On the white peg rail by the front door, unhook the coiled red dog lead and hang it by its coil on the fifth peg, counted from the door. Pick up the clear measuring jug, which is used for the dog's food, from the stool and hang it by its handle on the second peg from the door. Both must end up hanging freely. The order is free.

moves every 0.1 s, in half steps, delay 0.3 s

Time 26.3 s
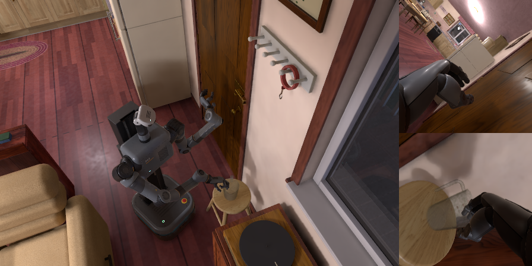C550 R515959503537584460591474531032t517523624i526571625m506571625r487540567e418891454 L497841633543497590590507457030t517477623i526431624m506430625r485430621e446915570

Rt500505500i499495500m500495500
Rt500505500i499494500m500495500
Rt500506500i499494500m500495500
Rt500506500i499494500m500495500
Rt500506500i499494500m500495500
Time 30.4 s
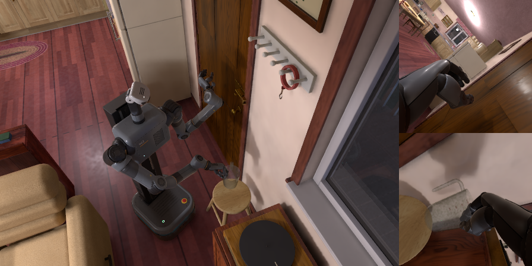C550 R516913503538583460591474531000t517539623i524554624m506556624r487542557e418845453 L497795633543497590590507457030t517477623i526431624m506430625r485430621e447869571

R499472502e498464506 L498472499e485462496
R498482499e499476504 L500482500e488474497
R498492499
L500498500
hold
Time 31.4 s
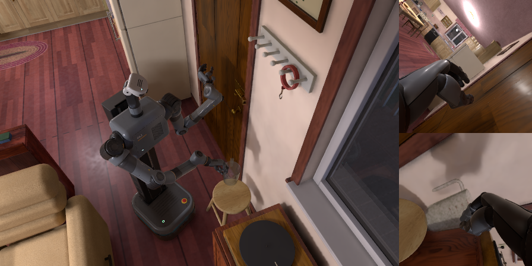C550 R516904504538583460591474531000t517539623i524554624m506556624r487542557e418836454 L497786633543497590590507457030t517477623i526431624m506430625r485430621e445860570

R500472500e501470498 L500474500e497470497
R498462499e500460500 L498464499e497462497
R498454499e499460496 L498454499e504458501
R500446500e500456494 L498446499e511456505
R500448500e500458494 L500450500e510458503
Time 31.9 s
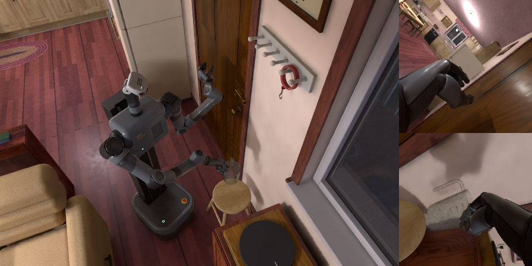C550 R516898504538583460591474531000t517539623i524554624m506556624r486543556e418830454 L497781633543497590590507457030t517477623i526431624m506430625r485430621e446854570

R500458500e499460498 L500458500e500460500
R499462502e500460500 L500462500e496460499
R499458502e500460500 L498460499e498460499
R500454500e499460498 L498456499e502460501
R500458500e499460498 L498458499e500460500
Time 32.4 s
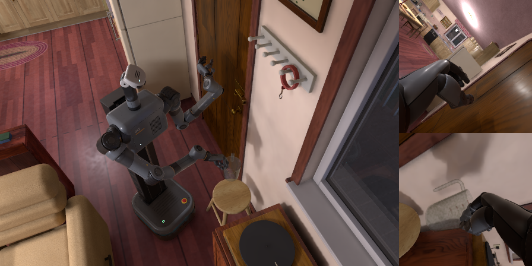C550 R516887503537583460591474531000t517539623i524554624m506556624r486543556e418819453 L497769633543497590590507457030t517477623i526431624m506430625r485430621e447843571

R500462500e500460500 L500462500e498460499
R498458499e499460498 L500460500e498460499
R498458499e499460498 L498460499e498458499
R499458502e500458500 L498458499e500458500
R499458502e500458500 L498456499e500458500
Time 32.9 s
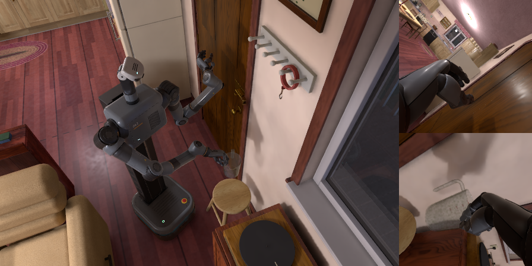C550 R516876503538583460591474531000t517539623i524554624m506556624r486543556e418808453 L497758633543497590590507457030t517477623i526431624m506430625r485430621e447832571

R500456500e499458498 L500456500e500458500
R500458500e499458498 L500460500e498458499
R500460500e500460500 L500462500e496460499
R498458499e498460499 L498460499e498460499
R498456499e499460498 L498456499e500458500
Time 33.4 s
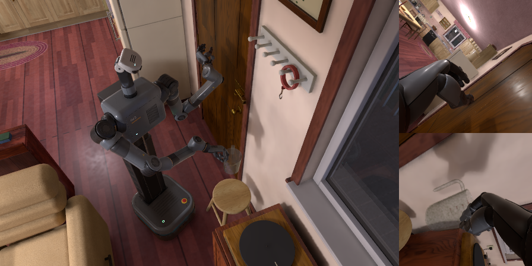C550 R516865503538583460591474531000t517539623i524554624m506556624r486543556e418797453 L497747633543497590590507457030t517477623i526431624m506430625r485430621e447821571

R500456500e501458498 L498456499e500458500
R500458500e500458500 L499458502e498458499
R499464502e499460502 L499466502e492458498
R499474502e499466504 L500476500e487464496
R498484499e499480502 L498486499e490478497
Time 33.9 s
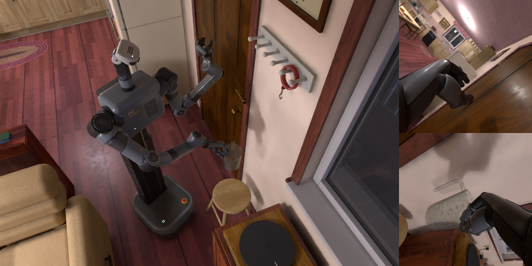C550 R516853503538583460591474531000t517539623i524554624m506556624r486543556e418786453 L497736633543497590590507457030t517477623i526431624m506430625r485430621e447810571

hold
hold
hold
hold
R500498500
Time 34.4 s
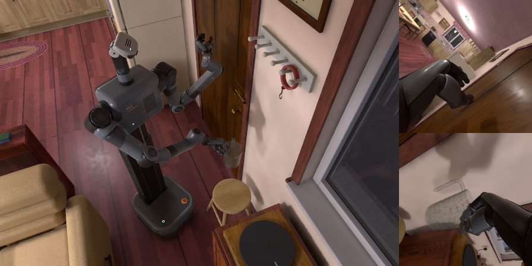C550 R515849503538583460591474531000t517539623i524554624m506556624r486543556e418781454 L497731633543497590590507457030t517477623i526431624m506430625r485430621e445805570

R500492500502498501500t504522490i499490496m500488493
R501478502506498502500t504524489i499489496m500487493
R504460501508498500500
R506440502514498502500i499488495
R506422500518496503500
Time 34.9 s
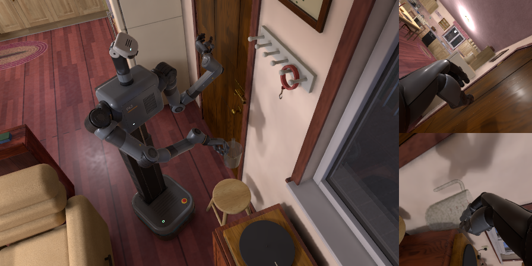C550 R516848503537584461591474532000t517539623i524554624m506556624r486543556e418780452 L497731633543497590590507457030t517477623i526431624m506430625r485430621e445805570

R508404502522496504500e507466454
R508394502524496505500e509460455
R509392505524496505500e510460459
R507392504524496505500e509462463
R507392504522496504500 L500498500
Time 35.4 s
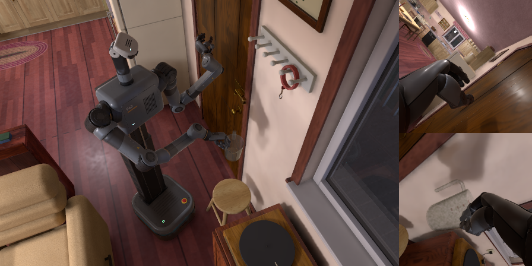C550 R518828505536590476591472530000t517539623i524554624m506555624r486543556e419773442 L497731633543497590590507457030t517477623i526431624m506430625r485430621e445804570

R508392502522494504500
R508394502522494504500
R508392502522496504500e511456478
R508392502522496504500e512454481
R508394502522496502500e509458484
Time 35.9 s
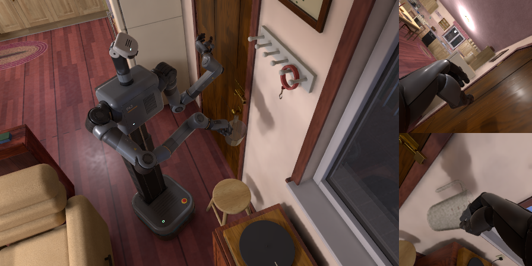C550 R520797507532595499591470528000t517539623i524554624m506555624r486543556e421763433 L497731633543497590590507457030t517477623i526431624m506430625r485430621e446805570

R505394504520496502500
R505394504520496502500
R506394502520496504500
R506394502520496504500
R505394504520496502500
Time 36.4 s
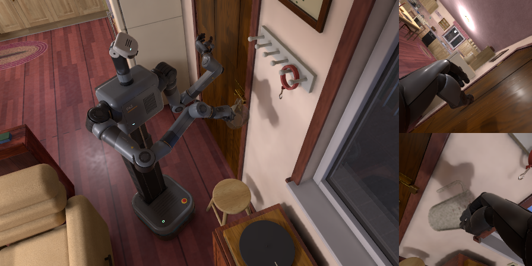C550 R522768508529594519591467525000t517539623i524554625m506555624r486543556e424752429 L497731633543497590590507457030t517477623i526431624m506430625r485430621e445805570

R505394504518498501500m500490495e512458501
R505394504518498501500e512452501
R504394501518496501500e513456506
R503394503518496501500e514456510
R503394503518496501500e510446507
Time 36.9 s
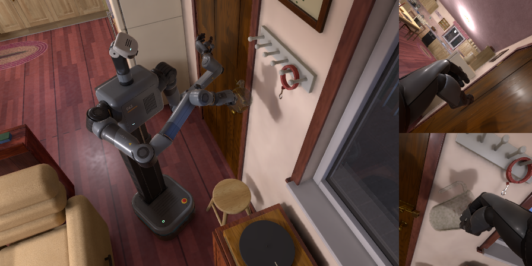C550 R523740510525590536591465522000t517540623i524554625m506554623r486543556e427740430 L497731633543497590590507457030t517477623i526431624m506430625r485430621e445805570

R503396503517496499500e505434504 Le499500502
R502400501517496499500e506440508
R501410502515498500500
R502428501512498501500
R500452500508498500500
